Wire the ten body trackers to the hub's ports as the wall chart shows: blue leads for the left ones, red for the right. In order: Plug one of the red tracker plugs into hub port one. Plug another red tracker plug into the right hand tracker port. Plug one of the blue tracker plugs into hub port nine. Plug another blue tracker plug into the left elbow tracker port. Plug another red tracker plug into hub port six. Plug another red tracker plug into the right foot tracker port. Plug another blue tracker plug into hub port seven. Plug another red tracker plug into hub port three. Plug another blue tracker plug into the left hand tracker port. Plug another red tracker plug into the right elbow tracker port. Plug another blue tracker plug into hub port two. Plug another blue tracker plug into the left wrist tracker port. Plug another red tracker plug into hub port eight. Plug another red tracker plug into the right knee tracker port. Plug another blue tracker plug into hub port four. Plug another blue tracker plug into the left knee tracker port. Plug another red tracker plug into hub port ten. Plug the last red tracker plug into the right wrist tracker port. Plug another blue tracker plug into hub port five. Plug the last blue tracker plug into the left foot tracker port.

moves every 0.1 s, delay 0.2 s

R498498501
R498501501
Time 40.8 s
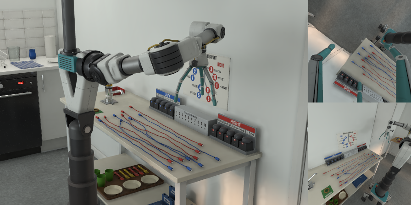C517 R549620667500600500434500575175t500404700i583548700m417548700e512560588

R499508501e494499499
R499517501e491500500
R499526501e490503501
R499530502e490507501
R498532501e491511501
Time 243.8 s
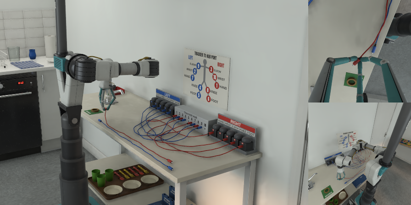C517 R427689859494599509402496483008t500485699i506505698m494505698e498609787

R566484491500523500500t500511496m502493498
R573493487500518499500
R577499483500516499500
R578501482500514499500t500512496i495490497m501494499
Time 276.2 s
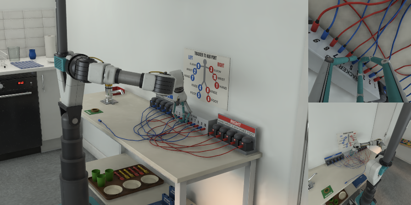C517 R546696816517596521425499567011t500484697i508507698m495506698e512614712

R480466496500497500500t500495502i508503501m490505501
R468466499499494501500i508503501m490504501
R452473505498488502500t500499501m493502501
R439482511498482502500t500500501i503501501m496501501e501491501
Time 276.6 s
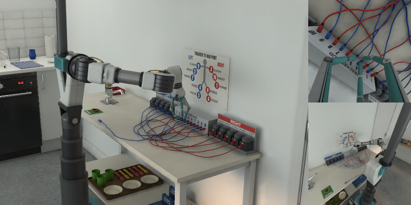C517 R540687815517596522424499565025t500479699i515510699m486510698e511611709

R428491515497478503500e503493508
R423495518497475503500
R421497519497474503500
R420498520497474502500
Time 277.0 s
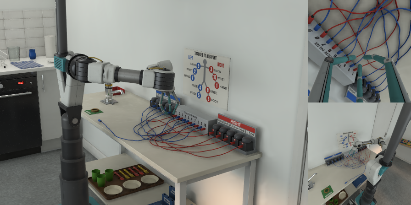C517 R519683819510597522412498547029t500479700i518511700m482511699e512608711

R419499520496474502500
R419499521496474502500
R419499521496474502500
R419499521496474502500e503500548
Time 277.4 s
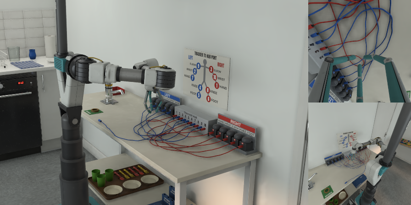C517 R493683825502598520402498519029t500479700i518511700m482511699e514609722

R419499520496474501500e500497556
R419499521496474501500
R419499521496474501500
R419499521496474501500
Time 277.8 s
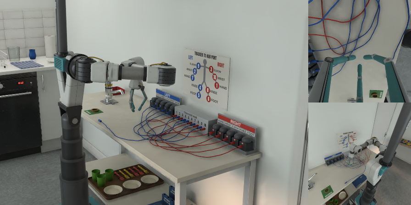C517 R470683830496599516400497494029t500479700i518511700m482511699e514608735

R419499521497474500500
R419500520497475500500
R424505519497477500500
R432512517497481499500
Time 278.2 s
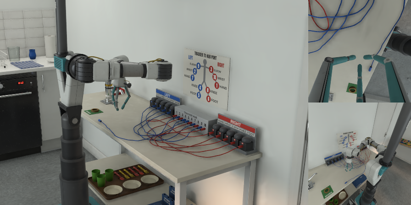C517 R441683837492599509407496463029t500479700i518511700m482511699e509608765

R445523513498487500500
R457530510
R471529506500497500500
R481523503
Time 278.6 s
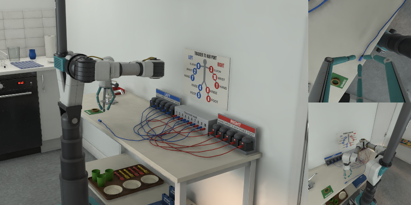C517 R422689842492600504415495447029t500479700i518511700m482511699e500612783

R489514502
hold
hold
hold
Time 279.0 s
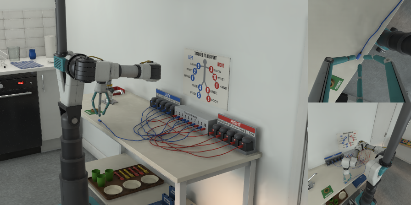C517 R417695843492600504416495447029t500479700i518511700m482511699e497616786

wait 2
R499504500
R499509499
R499517499
R499521498
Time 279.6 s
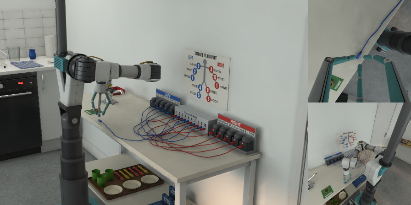C517 R417696843492600505416495447029t500479700i518511700m482511699e497617786

R499521498
R499518499
R499514500
R498511500t500503500i498498500m502498500
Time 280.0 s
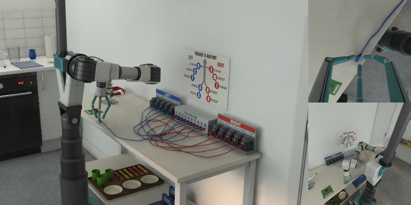C517 R417702842491600505416495447029t500479700i518511700m482511699e497620786

R498508500t500506500i496497500m504497500
R499506500i496497500
R499506500t500505500i496498500m504498500
Rt500505500i496498500m504498500
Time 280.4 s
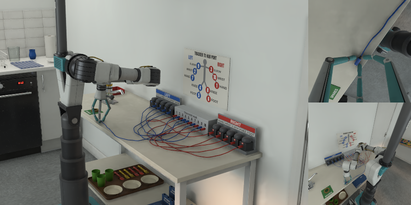C517 R417706842492600505416496447022t500483700i515509699m485509699e497623785

R498506500i497498500m504497500
Rt500499500i497497501m499500500
Rt500499500i497497500
R497506499t500502499i499498499m504497498
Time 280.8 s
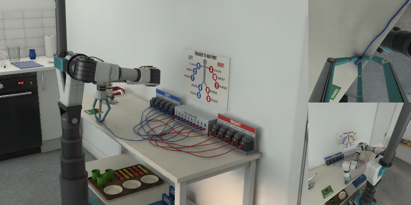C517 R418706842492600505416496447016t500486699i511508699m488508700e497623786

Rt500509498i494496498m512493496
Rt500513496i488493495m517490493
R497503499t500514496i486491494m514490494
R497501499m509490495
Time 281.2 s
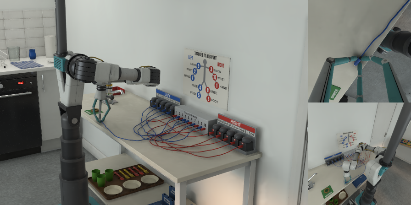C517 R418706842492600505416496447011t500486698i509506698m492507698e497623786

R497497499i489490495m507490497
R498492499m507489496
R503484503500505501500
R510476508500511501500t500510497i497493498m503492498
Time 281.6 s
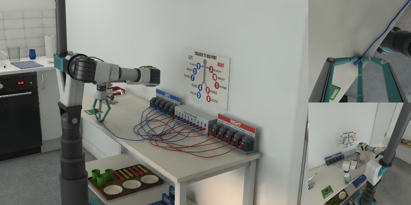C517 R417706842492600505416496447008t500486698i507506698m493506698e497622786

R520468515501520500500i497492498
R528462520501528500500t500511497i497492498m503492498
R535457524501534500500t500512496m502492498
R538455527501537500500
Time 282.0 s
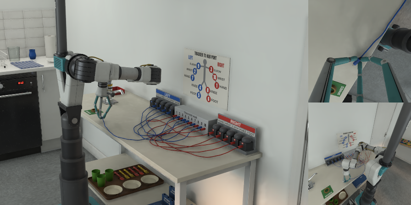C517 R421698845492599507409495459009t500486699i507505698m493505698e499618784

R540459530501537500500
R543465535501536500500
R547478542501533499500i497491497m501492498e501485501
R551489548501531499500e497490507
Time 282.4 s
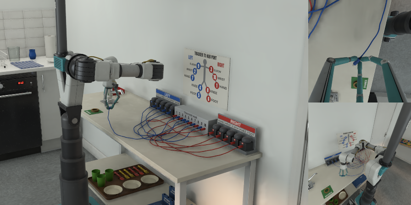C517 R434685854495599510400495498009t500486699i507505698m493505698e501612781

R554499554500529499500
R555504557501528499500
R556506558501527499500
R556507558501527499500t500514496i495490497m503490498
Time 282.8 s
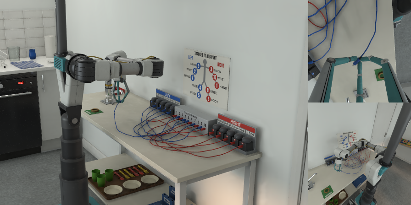C517 R451681870499599511405496532009t500486699i507505698m492505698e499609785

R556508557501527499500t500515495i494488496m505489497
R554510555501525498500i493488496m505488497e474503532
R547515547501521498500i494488496e474504529
R539520538501516498500m504489497
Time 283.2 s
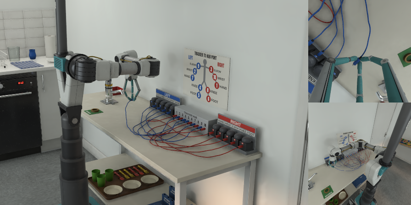C517 R470684889503599511419496559008t500485699i507504698m493504698e493611794

R530526527
R522529518
R514526510t500513496i496490497m502491498
R508519506t501511496i498493498m500493498
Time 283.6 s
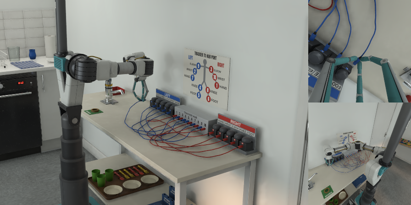C517 R481690900505599510430496571008t500485699i507504698m493504698e486613801

R504511503501500499500
Rt501512496
Rt501514496m501493499
hold
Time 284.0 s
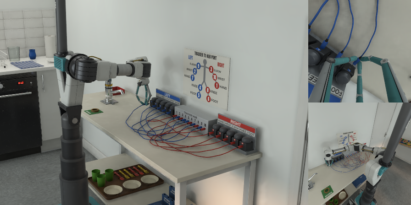C517 R486697903506599511431496572009t500485699i507505698m492504698e483617803

hold
Rt501512496
R501499501500501500500t501520492i490487494m509487495
R504499503499502501500t501527489i482481489m518481489
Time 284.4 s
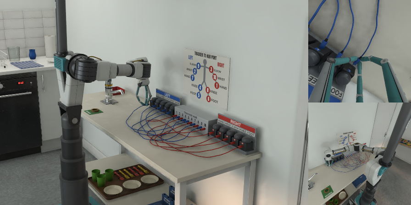C517 R486697903507599511431496572009t500485699i507505698m492505698e483617803

R505499504499503502500t501528488i481481488m518481489
R505499504t501528488i482481489
R504498503500501500500t501528488m516481490
R503498502
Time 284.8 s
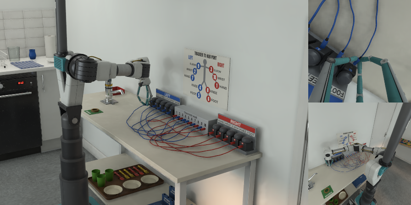C517 R488698904505599510433496574007t500486698i506504697m493504698e481617805

R503498502501499498500
R503499502502497496500t501529488i484480490m515481491
R503499502504496494500
R504498502505495493500
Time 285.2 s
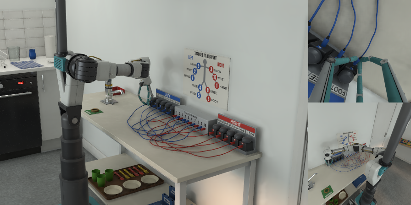C517 R489697905507599511432496573007t500486698i506504697m493504698e481617805

R505498502505496493500t501531486i480478487m518478488
R506498503505496493500t501534485i475475484m521476486
R506498504504496493500t501535484i472473481m525475483
R507498505504496494500t501535484m524475484
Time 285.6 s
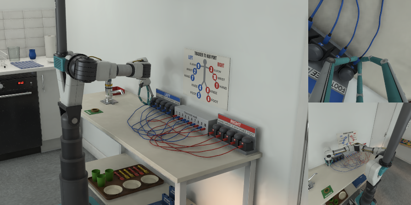C517 R490697906513598516428498570006t500486698i507504697m494504698e484617802

R508498506504497495500t501535484m523475484
Rt501535484i473473482
Rt501535484i473472481m522475485
hold
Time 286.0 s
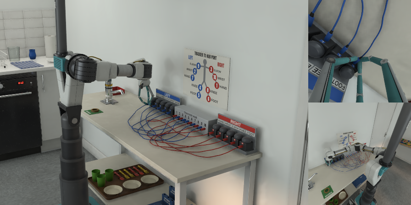C517 R491697906517597520426499567006t500486698i506505697m495503698e485618801

hold
R502497501t500534485i466479479m534480478
R499497499t500526490i473484486m527484485e503497499
R497497498t500509497i491494496m509494496e504497497
R495497498t500499500i501499500m498499500e503497498
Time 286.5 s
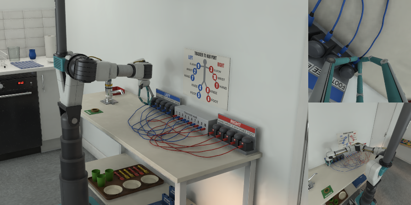C517 R491697906517596521426499567005t500487698i505506697m496505697e486618800

R494498498t500498500i502499500m498499500e502498499
R494498498t500498500i503500500m498500500
R495496497t500498500i503500500m498500500
R495492497i503500500
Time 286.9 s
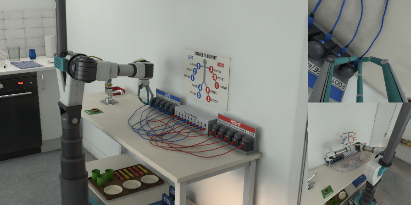C517 R490697906518596521426499567010t500483699i507506697m493505698e487616799

R493482496
R490471494t500498500i505503501m493504501
R485460486499501501500t500492500i511506501m488507501
R481452475497504502500t500486501i516509502m484509502
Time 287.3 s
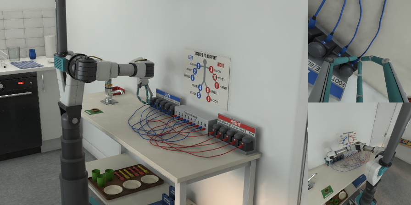C517 R488693905518596522426499567015t500482699i510507698m491506698e489614798

R478448462496507503500t500482501i517509501m483509501
R476447450495510504500t500482501i517509501m483509501e521471475
R475448442494512505500t500488500i513507500m487507500e522470471
R474448437493513506500t500495500
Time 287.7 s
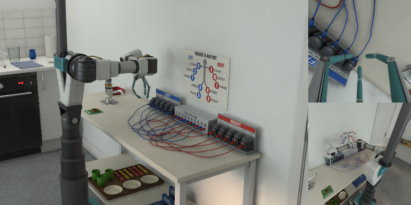C517 R482677894516597518430499571059t500462700i530517699m470517700e494606792

R474450437493513507500
R476453441494512507500
R480463451495510506500
R485472464495507504500
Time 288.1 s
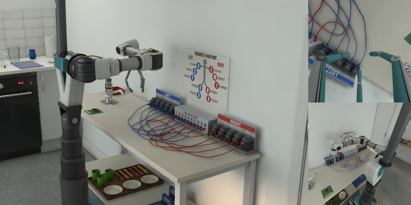C517 R474661874512599510441499581074t500457700i538522699m463521700e501598782

R490484479
R494491491498502501500
hold
hold
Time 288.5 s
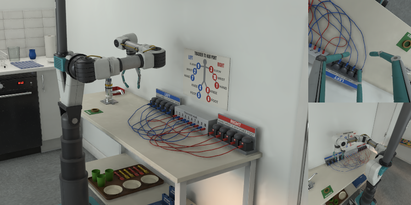C517 R471654864509599506446500584074t500457700i538522699m463521700e503594778

hold
hold
hold
hold
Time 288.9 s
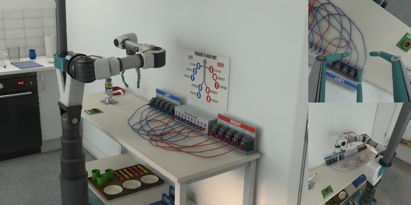C517 R470654864509599506446500584074t500457700i538522699m463521700e503594778

hold
hold
hold
hold
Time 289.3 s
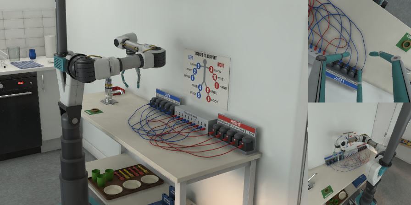C517 R470654864509599506446500584074t500457700i538522699m463521700e503594778

done
